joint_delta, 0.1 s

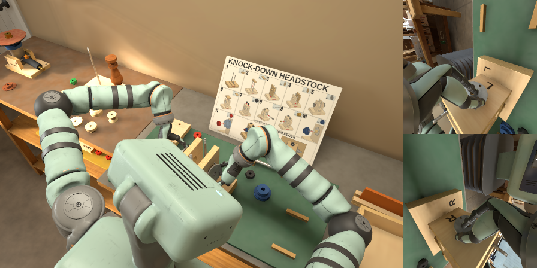R joints 77 30 -51 97 -105 97 26, 413 73 148, 26 67 -70, -93 -2 -36, 30, tips 14 10 105, 17 31 101, 6 75 106. L joints 96 80 -93 103 -67 94 -27, 422 213 148, 17 -70 -70, 92 -14 37, 29, tips 16 -10 105, 17 -30 101, 5 -73 105. Torso joints 241. Base. Camera -63 -168 908, 58 36 -74, 49 -87 -3

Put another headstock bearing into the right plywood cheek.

R495499503502500494503485t498514498i500500500m500484497 L500500500500500500500485t499483498i500499500m500514498 B500500500
